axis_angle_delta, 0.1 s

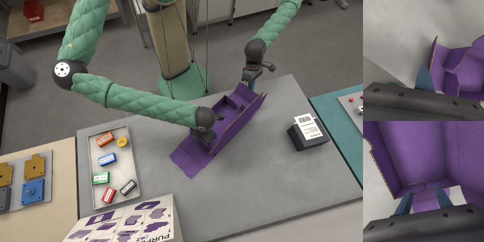R 778 -330 930, 1 0 -100, 98 20 1, 54. L 695 21 911, 38 -17 -91, 21 -94 26, 0. Base. Camera 1020 -512 1802, -39 16 -91, 53 84 -8

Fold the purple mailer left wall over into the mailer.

right position: -0.2 0.0 -1.0; rotation: 0.52 0.85 -0.09 0.3; gripper: 5.6
left position: 0.0 0.0 0.0
base: 0.0 0.0 0.0
